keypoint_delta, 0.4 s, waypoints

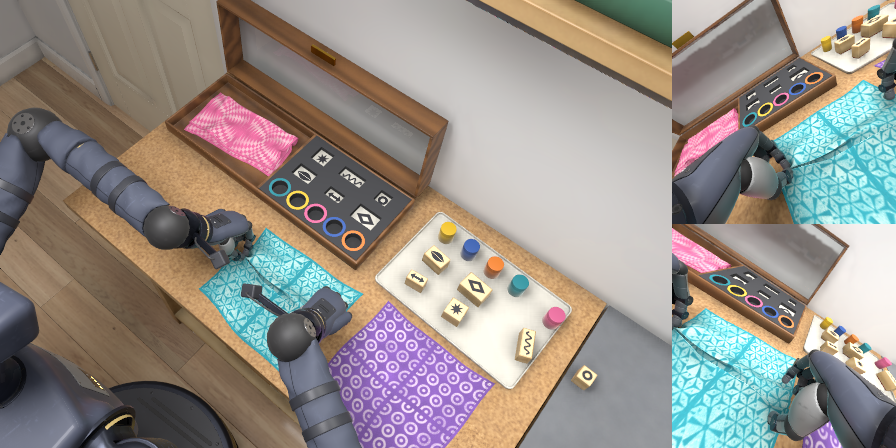R -17 1046 407, -12 99 8, 64 2 77, 28, tips 15 17 124, 15 76 125, 6 43 74, -10 41 66, -21 39 60. L -166 1048 541, 9 99 -10, -64 -2 -77, 0, tips 16 -44 122, 16 -57 124, 7 -45 63, -10 -43 56, -22 -42 51. Base. Camera 1081, 2 86 51, 100 -2 0

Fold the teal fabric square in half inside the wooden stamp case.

R499515501504500505499499498t500500500i500500500m500501500r500500500l500500500 L500500500t500490496i502511496m500500500r500500500l501501501
